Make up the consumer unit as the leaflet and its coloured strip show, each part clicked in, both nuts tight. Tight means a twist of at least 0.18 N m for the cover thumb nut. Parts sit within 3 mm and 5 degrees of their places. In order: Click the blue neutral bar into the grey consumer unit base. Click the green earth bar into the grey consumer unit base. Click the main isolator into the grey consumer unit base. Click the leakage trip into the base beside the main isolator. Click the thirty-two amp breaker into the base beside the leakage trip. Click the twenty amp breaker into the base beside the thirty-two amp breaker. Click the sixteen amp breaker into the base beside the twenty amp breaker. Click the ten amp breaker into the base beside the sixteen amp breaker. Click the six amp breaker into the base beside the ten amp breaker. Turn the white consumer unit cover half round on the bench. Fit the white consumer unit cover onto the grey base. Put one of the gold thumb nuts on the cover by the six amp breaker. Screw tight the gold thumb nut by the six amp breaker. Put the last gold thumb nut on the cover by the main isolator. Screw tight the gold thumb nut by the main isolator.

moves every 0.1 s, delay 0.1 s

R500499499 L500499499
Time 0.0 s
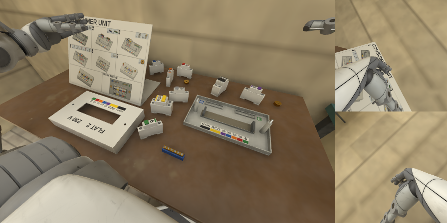C546 R578512324453493588585467542104t509490633i525612635m507613635r489613631e643577242 L434529372590492542542493409104t509510633i525388635m506387635r489387631e371601284 E533546

L500498499
R500496498e500497500 L500496498e500497500
R500493498e500493500 L500493498e500494499
R500489498e500490500 L500489498e500490499
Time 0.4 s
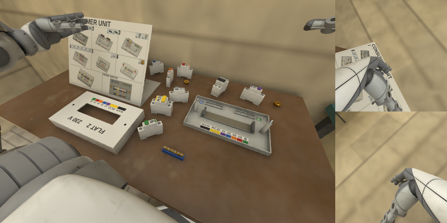C547 R578512324453493588585468542104t509490633i525612635m507613635r489613631e643577242 L434529372590492542542492409104t509510633i525388635m506387635r489387631e371600284 E533546

R500486499e500487500 L500486499e500487500
R500483499e500483500 L500483499e501484500
R499481498e500481500 L500480499e500481499
R499478498e500478500 L500477498e500478500
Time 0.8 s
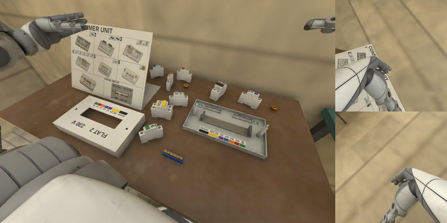C547 R578512324453493588585467542104t509490633i525612635m507613635r489613631e643578242 L434529372590492542542492409104t509510633i525388635m506387635r489387631e371601284 E533546

R500474498e500475501 L500474498e499476501
R500473499e501474501 L500474499e499475502
R500475499e500476501 L500475499e499476501
R500477498e500478500 L499477499e500478500
